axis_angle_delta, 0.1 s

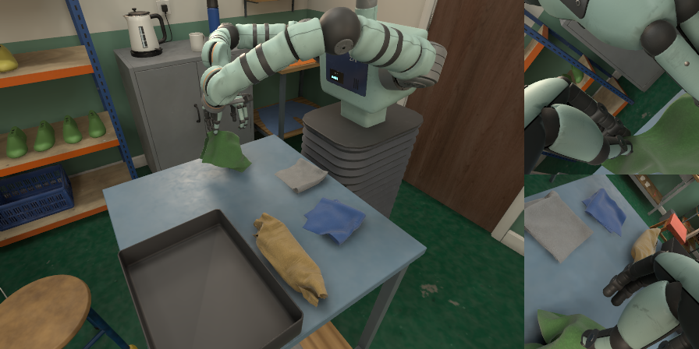R 490 -58 157, 0 -5 -100, 0 100 -5, 38, tips 13 14 104, 17 65 105, 4 65 105. L 572 -59 154, 0 -5 -100, 0 100 -5, 0, tips 12 -31 105, 18 -41 105, 5 -41 105. Base. Camera 854 686 576, -41 -68 -60, -85 52 -1

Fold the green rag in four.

right position: 0.0 0.1 0.0; rotation: 0.44 -0.78 0.45 0.2; gripper: 3.8; thumb: 0.0 -0.1 0.0; index: 0.0 0.0 0.0; middle: 0.0 0.0 0.0
left position: 0.0 0.0 0.0; thumb: 0.4 -3.3 -1.7; index: -0.3 2.0 -1.1; middle: 0.0 1.0 -0.5
base: 0.0 0.0 0.0
